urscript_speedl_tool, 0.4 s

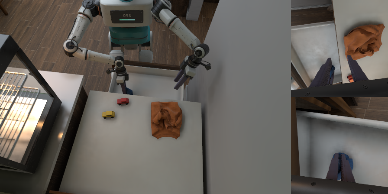R -131 1206 715, 9 92 -37, 10 36 93, 8. L 198 949 633, -35 93 -14, -8 -17 -98, 50. Base. Camera 1829, 1 87 50, 100 -1 0

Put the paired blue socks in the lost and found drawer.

speedl(in_tool([0.002, 0.002, 0.015, 0.32, -0.01, -0.05]), a=5) # right
rq_move(246) # right
speedl(in_tool([0.000, 0.000, 0.000, 0.00, 0.00, 0.00]), a=5) # left
rq_move(155) # left
set_base([0.000, 0.000, 0.000])
